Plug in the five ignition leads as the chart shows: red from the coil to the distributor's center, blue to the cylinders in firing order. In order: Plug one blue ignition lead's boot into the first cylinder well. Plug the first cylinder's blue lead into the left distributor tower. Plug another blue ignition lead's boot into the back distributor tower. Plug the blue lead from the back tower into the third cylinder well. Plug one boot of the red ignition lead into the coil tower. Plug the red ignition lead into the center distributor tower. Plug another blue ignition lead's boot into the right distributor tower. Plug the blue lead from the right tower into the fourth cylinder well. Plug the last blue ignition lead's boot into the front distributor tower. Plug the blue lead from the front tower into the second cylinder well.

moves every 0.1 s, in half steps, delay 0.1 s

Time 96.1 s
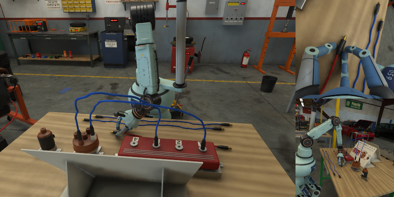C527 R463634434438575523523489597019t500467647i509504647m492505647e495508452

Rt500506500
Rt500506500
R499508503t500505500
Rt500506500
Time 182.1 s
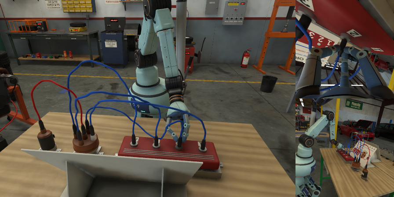C527 R531610385504555417600497502006t500478645i505502647m495503647e510496465

hold
R500514500502500499500
hold
hold
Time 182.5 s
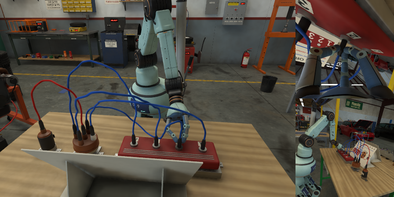C527 R531611385504555416600497502005t500478645i504502647m495502647e510497464

hold
R499510498
R500504500
R500500500
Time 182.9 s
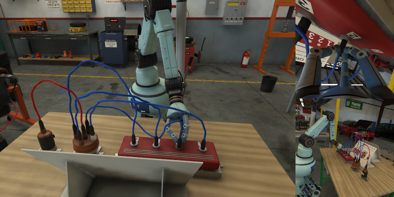C527 R531610385504555417600497502006t500478645i505502647m495502647e510497464

R500498500
R500498500
R500498500t500524487i466481467m533481468
Rt500527485i463480462m536480463
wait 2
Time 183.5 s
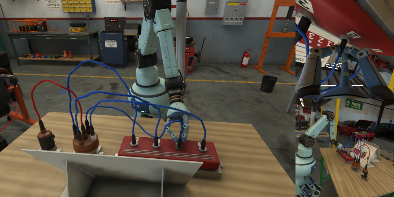C527 R531610385504556417600496502006t500478645i505502647m496503647e510496465

Rt500491500i494497495m504497496
Rt500484499i504503499m496502500
Rt500485498
Rt500488499
Rt500499502
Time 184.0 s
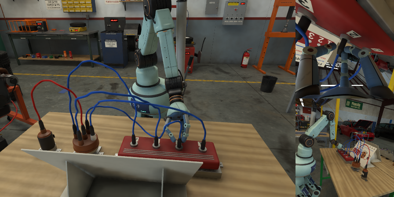C527 R531610385504556417600496502019t500465644i508503646m493503646e510496465

Rt500504503
hold
hold
hold
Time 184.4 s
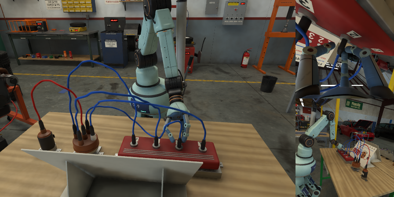C527 R531610385504556417600497502020t500465646i509505646m492504647e510496465

hold
R502500504
R503498507
R502494521
R502490536
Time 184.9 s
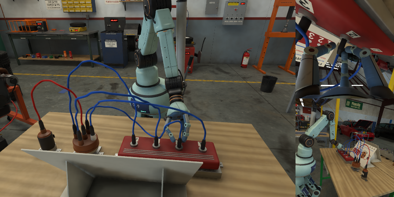C527 R531610386504556417600497502020t500466646i509505646m492504647e510496465

R500482556
R500476572
R498468583
R497462590
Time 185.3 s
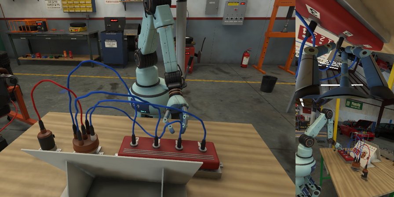C527 R531606398504556417600497502020t500466646i509505646m492504647e510490472

R498470568
R500486530
hold
hold
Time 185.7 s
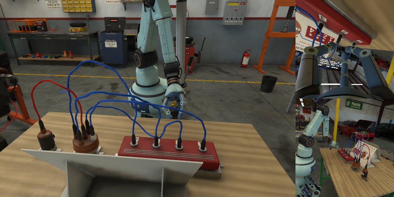C527 R531600412504556417600497502020t500466646i509505646m492504647e508484482

hold
hold
Rt500506500i512507500m487508500
Rt500494500i526515500m473516500
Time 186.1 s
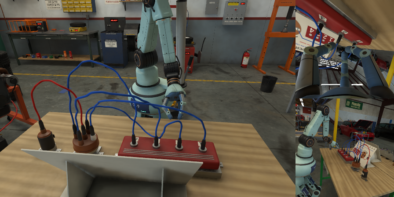C527 R531601412504556417600497502020t500466646i509505646m492504647e508484482

Rt500488500i528517500m472517500
Ri520512500
hold
hold
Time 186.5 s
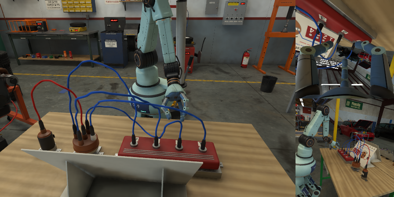C527 R531601412504556417600497502067t500457646i535520647m465521647e508484482

hold
hold
hold
hold
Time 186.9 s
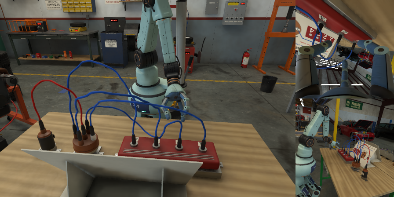C527 R531601412504556417600497502074t500455646i539522646m461523647e508484482

hold
hold
hold
hold
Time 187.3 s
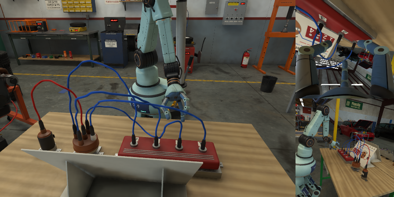C527 R531601412504556417600497502074t500455646i539522646m461523647e508484482

done
